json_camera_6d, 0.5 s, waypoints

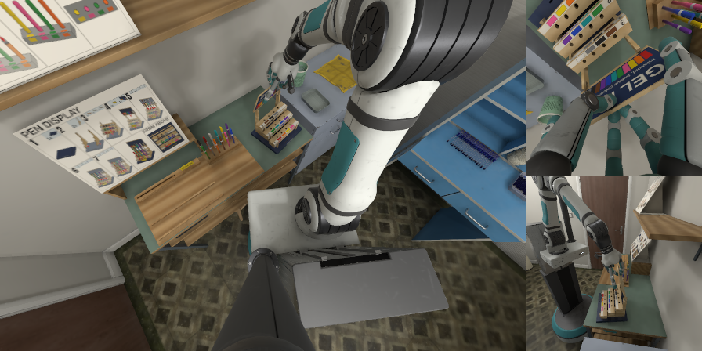R 48 -385 735, -30 9 95, -68 -72 -15, 3, tips 0 -8 146, 89 -29 145, 5 8 147, -6 8 147, -89 -29 145. Base. Camera 1706, 0 -36 -93
{"arm": {"position": [0.048, -0.385, 0.735], "rotation": [-0.672, 0.686, -0.278, -0.677, -0.722, -0.145], "gripper": 0.003, "thumb": [0.000, -0.008, 0.146], "index": [0.089, -0.029, 0.145], "middle": [0.005, 0.008, 0.147], "ring": [-0.006, 0.008, 0.147], "little": [-0.089, -0.029, 0.145]}, "base": [0.000, 0.000, 0.000]}

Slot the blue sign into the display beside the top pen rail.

{"arm": {"position": [0.048, -0.383, 0.740], "rotation": [-0.672, 0.685, -0.280, -0.684, -0.720, -0.120], "gripper": 0.000, "thumb": [-0.001, 0.006, 0.136], "index": [0.089, -0.029, 0.145], "middle": [-0.005, -0.006, 0.136], "ring": [0.003, -0.001, 0.140], "little": [-0.089, -0.029, 0.145]}, "base": [0.000, 0.000, 0.000]}
